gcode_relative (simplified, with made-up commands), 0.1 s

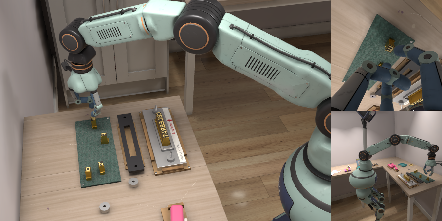R 624 -191 80, 0 1 -100, -94 -34 0, 33, tips 0 29 102, 20 11 146, -20 11 146. Base. Camera 320 775 922, 6 -76 -65, -100 -7 0

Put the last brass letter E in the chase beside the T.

G91 G1 X0.6 Y-0.2 Z-7.4 A0.0 B0.0 C0.3 S33.6
